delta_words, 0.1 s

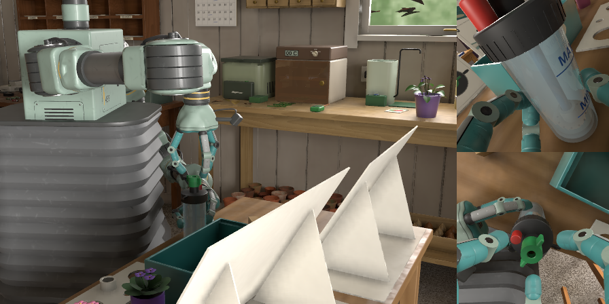R -72 326 1194, 0 100 0, -61 0 -79, 55, tips 0 -36 146, 31 18 146, -31 18 146. L -55 464 1208, 16 15 -98, -99 -2 -16, 32, tips 0 58 146, 6 -4 148, -3 -4 147. Base. Camera 515, 0 23 97, 100 0 0

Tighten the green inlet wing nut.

R left 9 down 15 away 3 tipaway 0 open 1t500501500i499500500m500500500 L down 4 tipaway 0 open 9t500467495i468519471m530519472 B500500500
